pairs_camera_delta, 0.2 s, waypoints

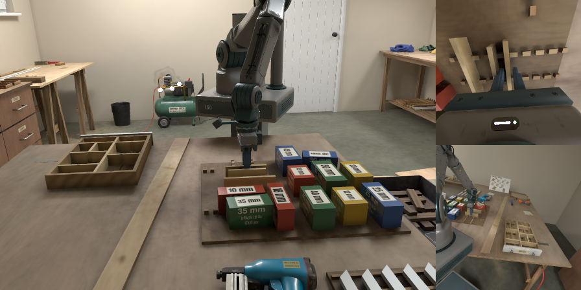R 89 69 1115, 3 94 34, -5 -34 94, 19. Base. Camera 485, -3 -94 -34

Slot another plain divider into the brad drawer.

position x=+0 y=+5 z=+1 rotation rx=-0.1 ry=+0.0 rz=+0.0 | base forward=+0 left=+0 turn_left=+0.0
